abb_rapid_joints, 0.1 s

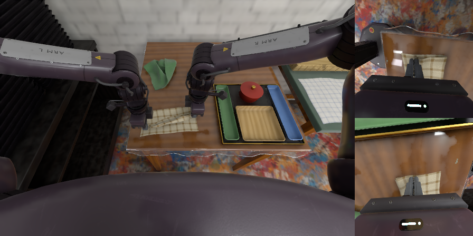R joints 106 21 -120 103 -63 9 81, 446 -74 717, 0 0 -100, -100 1 0, 2. L joints 106 35 -120 116 -67 9 77, 385 136 718, -10 0 -99, 99 -1 -10, 2. Torso joints 556. Base. Head 0 60. Camera 122 0 1250, 50 0 -87, 0 -100 0
T_ROB_R: MoveAbsJ [105.7,21.3,-119.8,103.0,-63.4,9.1,80.6], vmax, fine, tool0;
T_ROB_R: g_MoveTo 1.8;
T_ROB_L: MoveAbsJ [105.9,35.0,-119.8,115.6,-67.2,8.7,77.4], vmax, fine, tool0;
T_ROB_L: g_MoveTo 1.8;
Set_torso [555.8];
Set_base [0.0,0.0,0.0];
Set_head [0.0,59.9];

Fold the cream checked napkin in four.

T_ROB_R: MoveAbsJ [106.5,21.6,-119.2,103.3,-64.1,9.9,80.7], vmax, fine, tool0;
T_ROB_R: g_MoveTo 3.4;
T_ROB_L: MoveAbsJ [107.3,35.7,-119.0,116.3,-68.2,9.1,77.5], vmax, fine, tool0;
T_ROB_L: g_MoveTo 3.3;
